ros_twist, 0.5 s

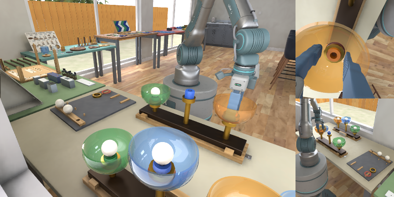R 178 453 160, -5 -2 -100, -88 -46 5, 61. Base. Camera 737 805 484, -43 -79 -44, -88 47 1

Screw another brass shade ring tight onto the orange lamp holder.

twist: {linear: {x: 0.043, y: -0.026, z: -0.007}, angular: {x: -0.02, y: -0.01, z: 1.85}}
gripper: {position: 0.061}
cmd_vel: {linear: {x: 0.000, y: 0.000}, angular: {z: 0.000}}
